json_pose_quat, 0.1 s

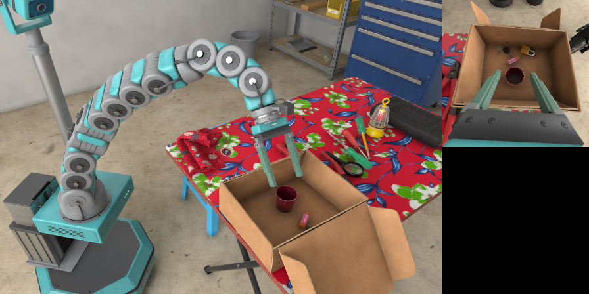R 735 -101 835, 41 -51 -76, -78 -63 0, 66. Camera 701 -690 1372, -16 77 -62, 98 20 0
{"arm": {"position": [0.735, -0.101, 0.835], "rotation": [0.149, 0.846, -0.403, 0.316], "gripper": 0.066}}

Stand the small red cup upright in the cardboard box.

{"arm": {"position": [0.724, -0.086, 0.874], "rotation": [0.150, 0.845, -0.403, 0.316]}}
